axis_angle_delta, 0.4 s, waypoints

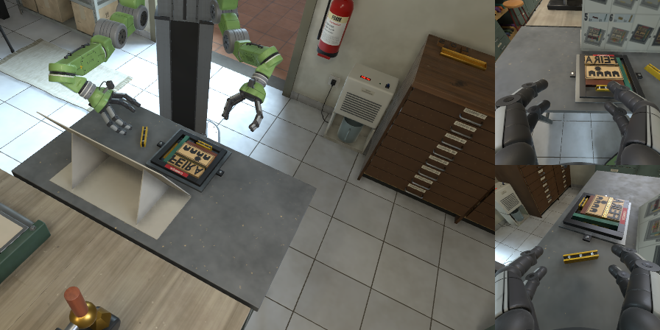R 582 -156 89, 8 80 -60, 99 -11 0, 104, tips 18 -60 147, 18 60 147, -18 59 147, -18 -60 147. L 615 230 137, 69 -40 -60, -50 -87 0, 90, tips 18 53 147, 18 -53 147, -18 -53 146, -18 53 146. Base. Camera 1597 84 1007, -66 14 -74, 6 99 14

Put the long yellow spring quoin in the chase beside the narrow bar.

right position: 1.2 3.7 -0.8; rotation: -0.02 -0.04 1.00 8.1; gripper: 10.4; thumb: 0.0 -0.1 0.0; index: 0.0 0.0 0.0; middle: 0.0 0.0 0.0; ring: 0.0 0.0 0.0
left position: 0.0 0.0 0.0; rotation: -0.08 0.74 -0.67 0.1; gripper: 9.0; index: 0.0 0.0 0.0; middle: 0.0 0.0 0.0; ring: 0.0 0.0 0.0
base: 0.0 0.0 0.0
